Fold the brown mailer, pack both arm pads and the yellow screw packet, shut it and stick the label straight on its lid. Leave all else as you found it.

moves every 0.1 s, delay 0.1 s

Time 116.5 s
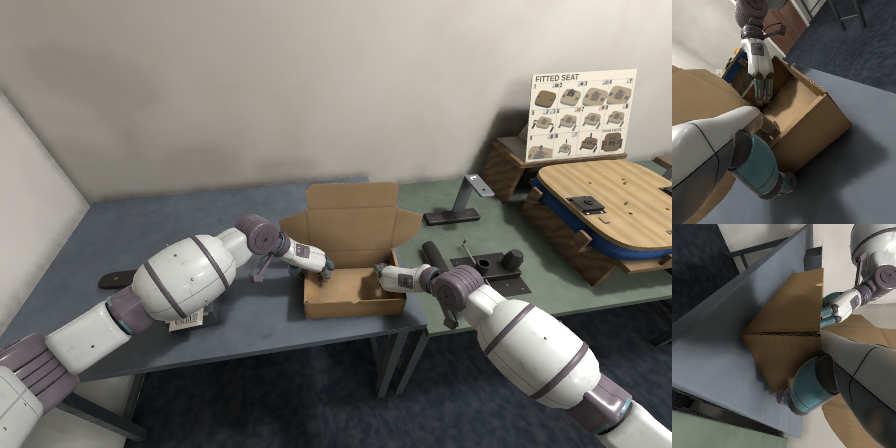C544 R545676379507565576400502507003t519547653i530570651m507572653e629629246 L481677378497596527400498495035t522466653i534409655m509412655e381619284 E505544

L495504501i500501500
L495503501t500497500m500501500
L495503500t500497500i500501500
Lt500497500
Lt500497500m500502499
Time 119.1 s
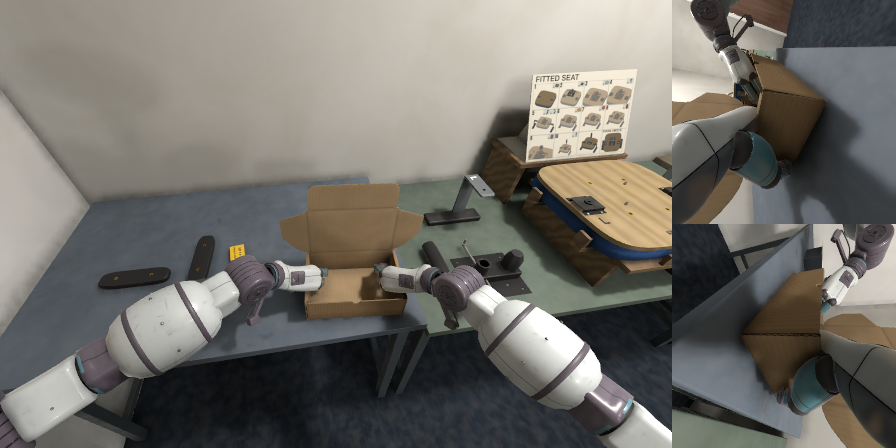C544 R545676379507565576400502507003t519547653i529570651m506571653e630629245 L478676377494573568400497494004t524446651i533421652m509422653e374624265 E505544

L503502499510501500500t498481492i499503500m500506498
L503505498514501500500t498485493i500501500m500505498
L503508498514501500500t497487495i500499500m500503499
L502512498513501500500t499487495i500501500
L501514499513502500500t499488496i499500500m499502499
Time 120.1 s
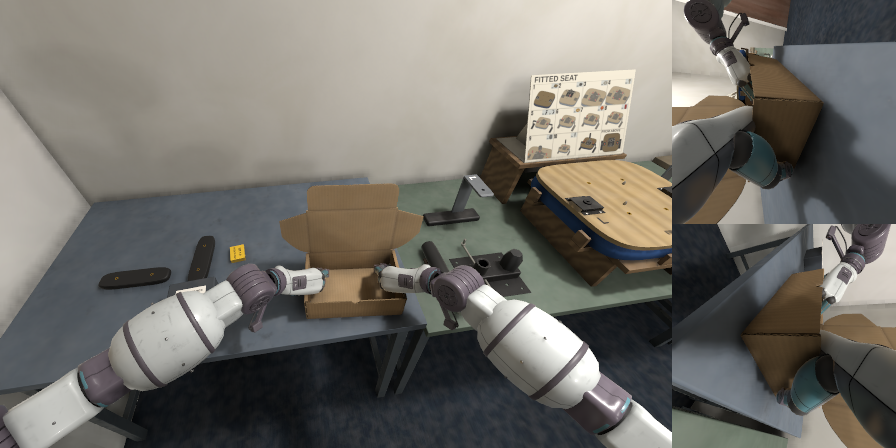C544 R545676380507565576400502507003t519547653i529570651m506571653e629629246 L479676378493567573400498492007t523450652i533421653m509423652e375628262 E505544

Lm500500501
Lt500491497m500499501
Lt500492498i501499501
Lt500493498i501498501m500499501
Lt500493498
Lt500494498m500499500
Lm500499500
Li500499500
hold
Lt499494498i500499500
hold
hold
hold
Lt499494498m500499500
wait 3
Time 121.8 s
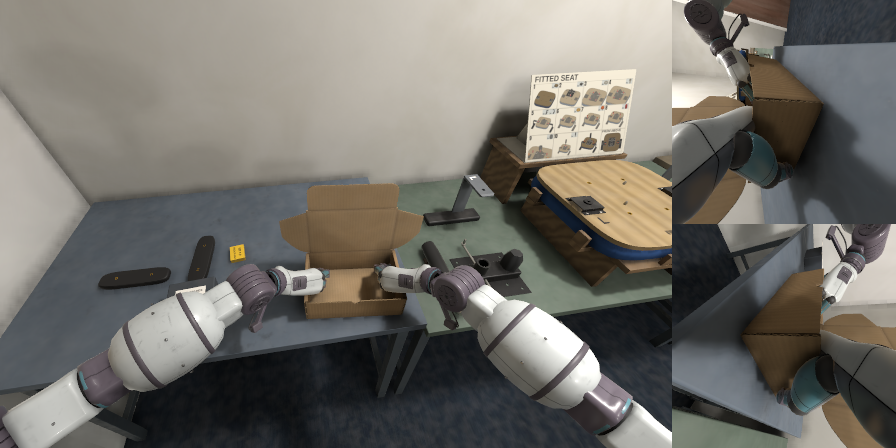C544 R545676379507565576400502507003t519547653i529570651m506571653e629629246 L479676377493567574400498493012t523451653i533417654m509420653e375628261 E505544

hold
hold
hold
hold
hold
hold
hold
hold
hold
hold
hold
hold
hold
hold
hold
hold
hold
hold
hold
hold
hold
hold
hold
hold
hold
hold
hold
hold
hold
hold
hold
hold
hold
hold
hold
hold
hold
hold
hold
hold
hold
Rt505531487i500488496
hold
hold
hold
hold
hold
hold
hold
hold
hold
hold
hold
hold
hold
hold
hold
hold
hold
hold
hold
hold
hold
hold
hold
hold
hold
hold
hold
hold
hold
hold
hold
hold
hold
Ri499488494
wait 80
Rt504531487i501488496m500489495
hold
hold
hold
hold
hold
hold
hold
hold
hold
hold
hold
hold
hold
hold
hold
hold
hold
hold
hold
hold
hold
hold
hold
hold
hold
hold
hold
hold
hold
hold
hold
hold
hold
hold
hold
hold
hold
hold
hold
hold
hold
hold
hold
hold
hold
hold
hold
hold
hold
hold
hold
hold
hold
hold
hold
hold
hold
hold
hold
hold
hold
hold
hold
hold
hold
hold
hold
hold
hold
hold
hold
hold
hold
Ri499487495
hold
hold
hold
hold
R500495501503496501500t503519493i500492497m501493497 L498512501510501501500t499497498i500498500m500499500
R500485501503492501500t500503499i500499499m500499499 L498508501507501501500t498511501i500491501m500491501
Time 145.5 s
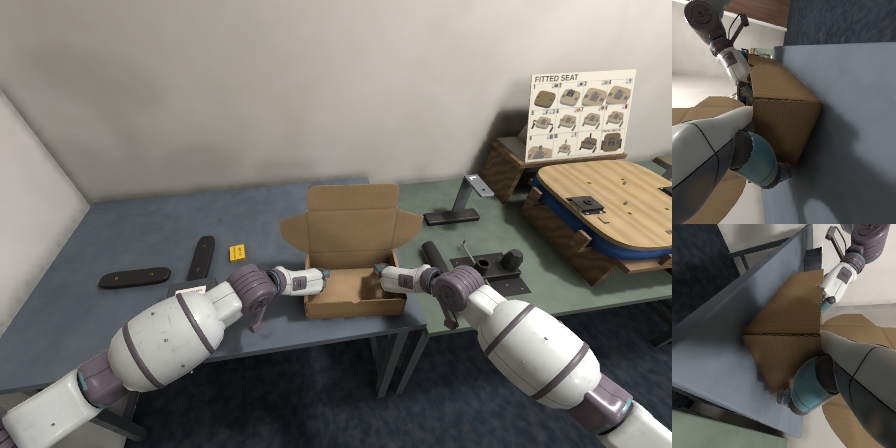C544 R545676379506565576400502507003t519546653i530569651m505571653e629629246 L479676377493567574400498493012t523451653i533417654m509420653e375628261 E505544

R500475501501492501500t499500500i500501500m500501500 L498504502505501501500t499528501i500482501m500480501
R500467499497493502500t498500499 L498499501504500501500t499537501i501479501m500477501
R501463494492495502500i500501500m500501500 L501491499t500528500i501479501
R502460492487497501500t499501499i500502500m500502500 L504481497504502499500t500515499i501483500
R505462492485498500500t500498500i500504501m500504500 L503468495498502498500i501493500
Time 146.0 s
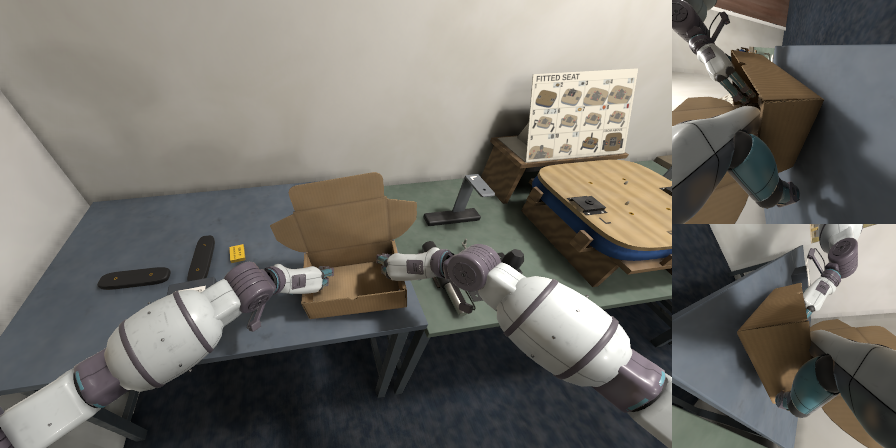C544 R545661377498570571400500497009t519543653i530571651m505573653e638618251 L479672376492567574400497493071t521487654i533394655m509396655e375627260 E505544

R509467493485499500500t501490500i500511502m500509501 L500460494489501499500i500501500
R516476494487500500500t502485500i500516503m500514501 L496460493482498499500i500504500
R522483494488500500500t502489500i500514502m501512501 L492464493479495498500
R527488494489500500500t501495500m501504500 L484474492476490497500
R528489494491500500500t501500500i500502500m500499500 L475482493475486496500i500501500
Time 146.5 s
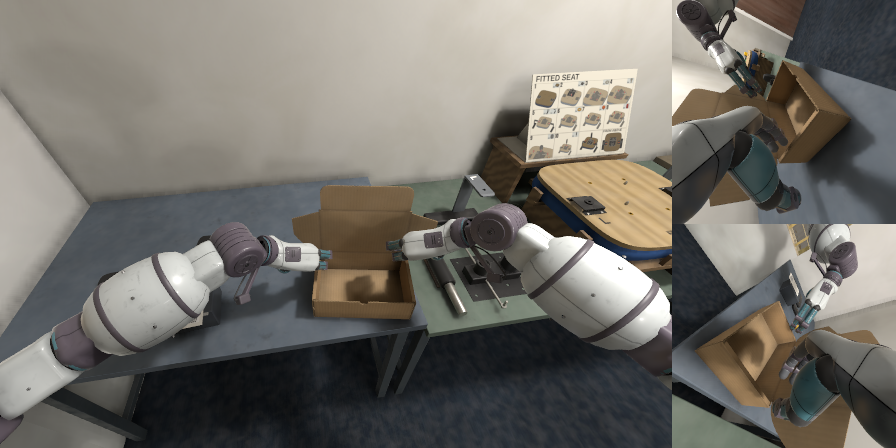C544 R553647373498585553400500496038t521530653i530588654m506588654e644607257 L477653372493583556401499489075t521490653i534394655m509395655e369617270 E505544

R529490494491500500500m500497500 L468490494474482496500
R529490494491500500500i500498500 L463495495473480497500
R529490495491500499500i500498500 L462497496472479497500
R527492496491500499500i500497500 L462497497473480496500
R517496497 L461498498475482497500
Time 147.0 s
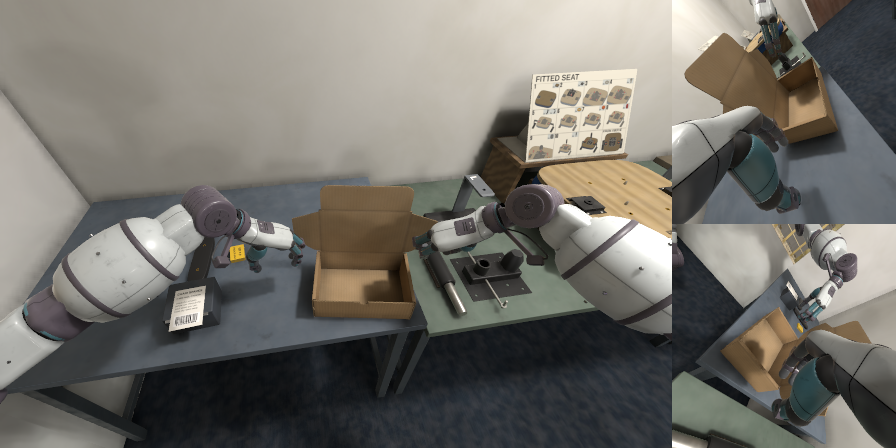C544 R568640369498592540400500496036t521530653i530587654m506586654e650599257 L460649368489599509409494458075t521490653i534394655m509395655e365610274 E505544

R506499499 L459500500478485497500
L456500506485493497500
L452501513493502498500
L449502521502511498500
L447504526509518497500
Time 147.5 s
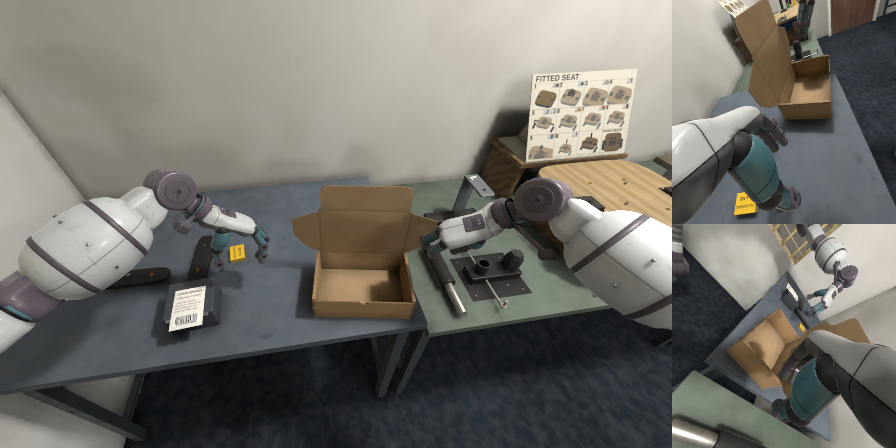C544 R571639369498593537400500496035t521530653i530585654m506585654e651597257 L437648370495598482414486450075t521490653i534394655m509395655e360603274 E505544

L445504529512523497500
L445506531513523498500
L446512532510519498500
L447519532506514499500
L449526532501508499500
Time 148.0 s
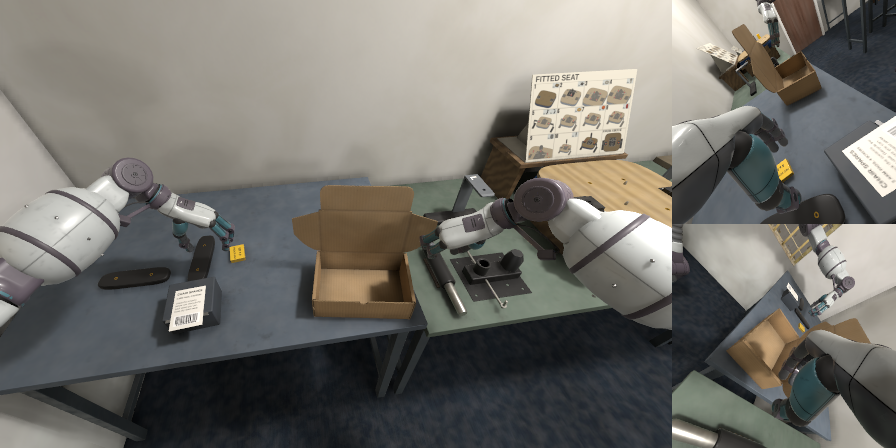C544 R571639369498593537400500496035t521530653i530585654m506585654e651597257 L408651387498600503402498483075t521490653i534394655m509395655e359600276 E505544

L454528530497503500500
L473520518
L491508507
hold
hold
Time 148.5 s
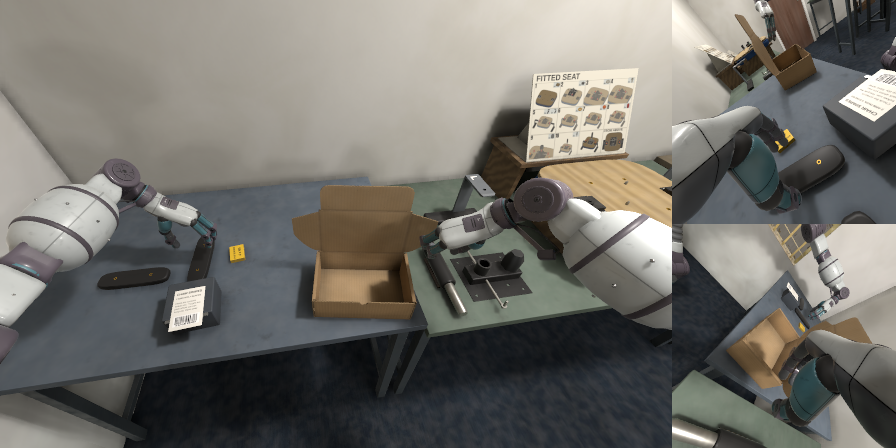C544 R571640369498593537400500496035t521530653i530585654m506585654e651597256 L392660396499600500401499487075t521490653i534394655m509395655e367600287 E505544

hold
hold
R501502500
hold
L500500499
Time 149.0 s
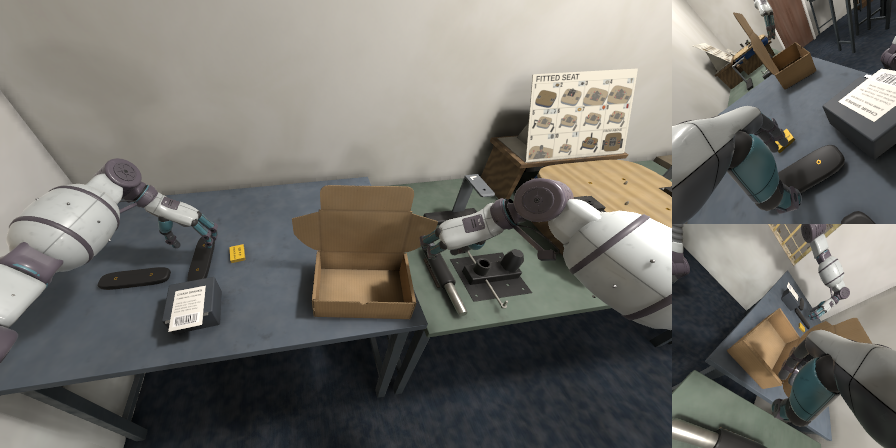C544 R571640369498593537400500496035t521530653i530585654m506585654e651597256 L392660396498600501401498487075t521490653i534394655m509395655e367600287 E505544

hold
hold
hold
L502515501t500497500i500503500m500503500
L503529501t500496500i500501500m500502500
L504536501t500493500i500503500m500503499
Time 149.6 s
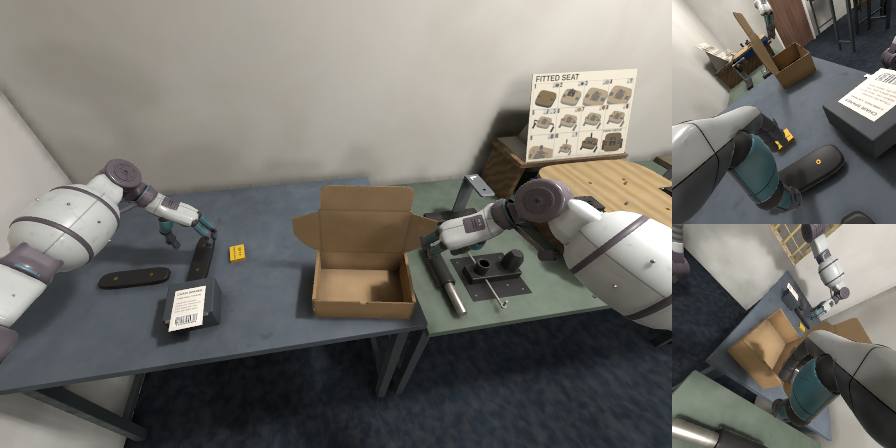C544 R571640369498593537400500496035t521530653i530585654m506585654e651597257 L392662396498600501401498487074t521489653i534395655m509395655e367601287 E505544

L502531502t500499500m500501500
L502526501t500497500i500502500m500502500
L501522500t500502500m500500501
L500512500
L500504500500501500500m500499500
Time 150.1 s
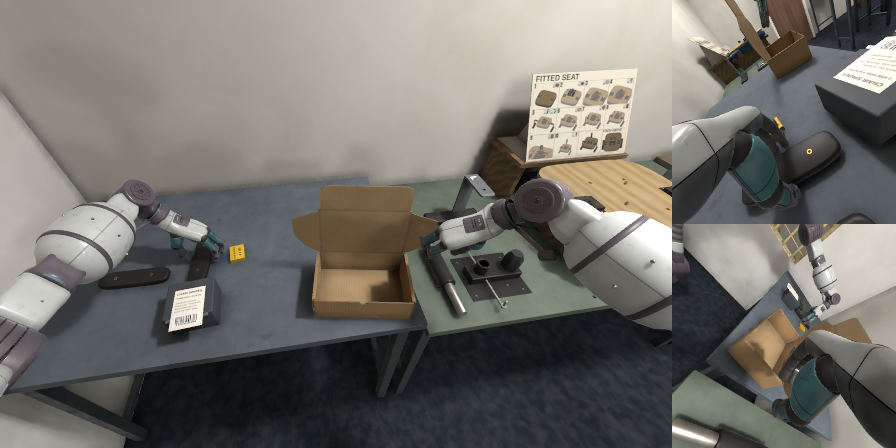C544 R571640369498593537400500496035t521530653i530585654m506585654e651597256 L393678397498600500401498487066t522485653i534398655m509398655e373606289 E505544

hold
hold
Lt500498500i500502500m500501500
Lt500495500i500505500m500505500
Lt500495500
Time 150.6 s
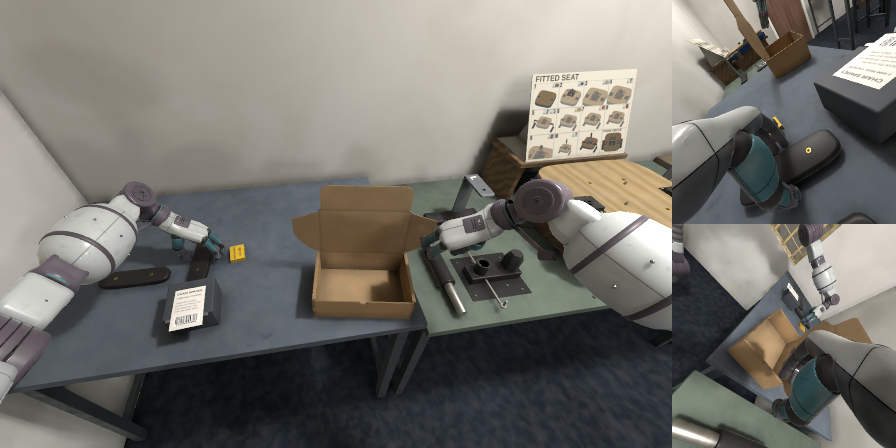C544 R571640369498593537400500496035t521530653i530585654m506585654e651597257 L394678397499600501401499488067t521486653i534398655m509399654e374606290 E505544

Lt500495500i500505500m500505500
Lt500501500i500505500m500505500
Lm500505500
Li500505500m500505500
Li500505500m500499500
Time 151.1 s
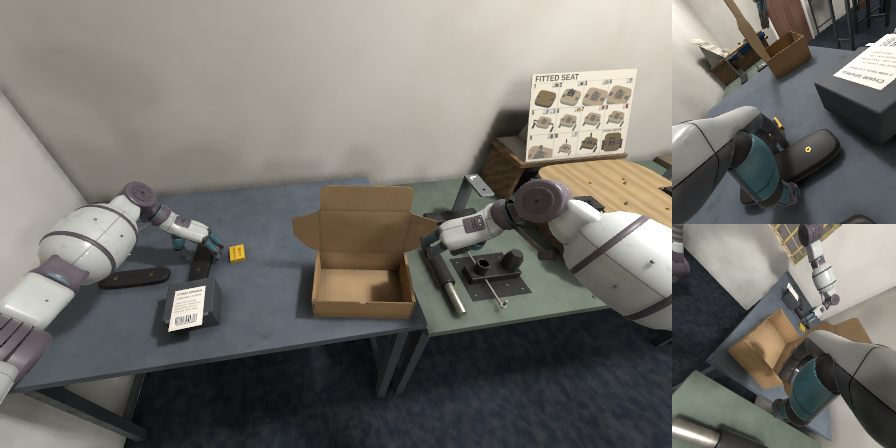C544 R571640369498593537400500496035t521530653i530585654m506585654e651597257 L394678397499600500401499488059t521483653i534400655m509406654e374606290 E505544

hold
Li500505500
Li500505500
Li500505500
Li500505500
Li500505500
Li500506500
hold
Li500506500
